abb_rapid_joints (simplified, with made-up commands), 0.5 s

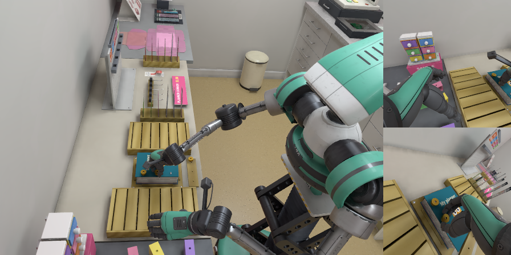R joints 54 22 -57 79 15 -108 105, 562 -187 37, 0 0 -100, 37 -93 0, 20, tips 14 30 124, 24 65 125, 6 66 125, -10 41 59, -21 40 53. L joints 31 24 -14 107 44 -77 37, 548 115 170, 0 -56 -83, -100 0 -1, 96, tips 15 12 123, 21 -106 124, 4 -106 125, -13 -107 122, -28 -104 102. Torso joints 301. Base. Camera 640 632 1001, -18 -73 -65, -98 16 9
T_ROB_R: MoveAbsJ [54.3,22.0,-56.7,79.0,15.2,-108.0,104.5], v10, fine, tool0;
T_ROB_R: g_MoveTo 20.5;
T_ROB_R: Set_thumb [13.8,29.9,124.0];
T_ROB_R: Set_index [24.4,65.0,125.3];
T_ROB_R: Set_middle [6.4,65.8,125.3];
T_ROB_R: Set_ring [-9.5,41.1,58.6];
T_ROB_R: Set_little [-21.5,40.0,53.1];
T_ROB_L: MoveAbsJ [30.7,24.0,-13.7,107.3,44.0,-77.4,37.2], v10, fine, tool0;
T_ROB_L: g_MoveTo 96.0;
T_ROB_L: Set_thumb [15.0,12.0,123.1];
T_ROB_L: Set_index [21.1,-105.7,124.2];
T_ROB_L: Set_middle [4.0,-106.2,125.3];
T_ROB_L: Set_ring [-12.6,-106.9,121.5];
T_ROB_L: Set_little [-28.1,-104.4,102.2];
Set_torso [301.1];
Set_base [0.0,0.0,0.0];

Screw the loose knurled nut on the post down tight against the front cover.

T_ROB_R: MoveAbsJ [51.5,43.8,-60.5,98.0,29.3,-71.6,61.0], v200, fine, tool0;
T_ROB_R: g_MoveTo 31.3;
T_ROB_R: Set_thumb [14.8,23.9,124.0];
T_ROB_R: Set_index [23.4,70.1,125.3];
T_ROB_R: Set_middle [6.4,70.8,125.3];
T_ROB_R: Set_ring [-9.5,39.7,64.5];
T_ROB_R: Set_little [-20.4,38.4,57.8];
T_ROB_L: MoveAbsJ [30.7,23.9,-13.7,107.3,44.0,-77.3,37.2], v10, fine, tool0;
Set_base [0.0,-0.1,0.0];
